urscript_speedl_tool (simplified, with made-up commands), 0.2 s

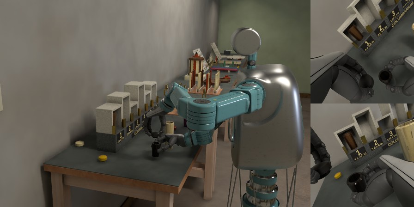R 13 565 1396, -80 37 -48, -52 0 86, 33, tips 15 22 124, 21 70 125, 4 70 125. L 5 478 1352, 1 100 0, 89 0 -45, 31, tips 16 -23 124, 21 -70 126, 4 -69 125. Base. Camera 612, 0 25 97, 100 -1 0

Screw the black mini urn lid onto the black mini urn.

right: speedl(in_tool([-0.064, -0.005, 0.020, 0.00, 0.00, 0.00]), a=5)
right: rq_move(206)
right: set_thumb([0.000, 0.000, 0.000])
right: set_index([0.000, 0.000, 0.000])
right: set_middle([0.000, 0.000, 0.000])
left: speedl(in_tool([0.019, -0.013, 0.014, 0.00, -0.04, -0.70]), a=5)
left: rq_move(212)
left: set_thumb([0.000, 0.000, 0.000])
left: set_index([0.000, 0.000, 0.000])
left: set_middle([0.000, 0.000, 0.000])
set_base([0.000, 0.000, 0.00])
